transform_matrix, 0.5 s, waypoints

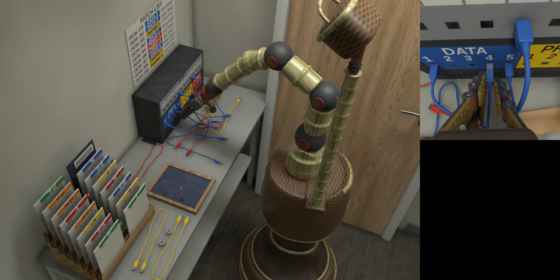R 644 -240 903, 60 -12 -79, -19 -98 0, 13. Camera 166 1292 2308, 15 -69 -71, -98 -22 0
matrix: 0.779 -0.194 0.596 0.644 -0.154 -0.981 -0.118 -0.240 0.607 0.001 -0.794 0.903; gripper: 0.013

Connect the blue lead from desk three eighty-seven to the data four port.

matrix: 0.778 -0.195 0.597 0.649 -0.154 -0.981 -0.120 -0.241 0.609 0.001 -0.793 0.903; gripper: 0.000
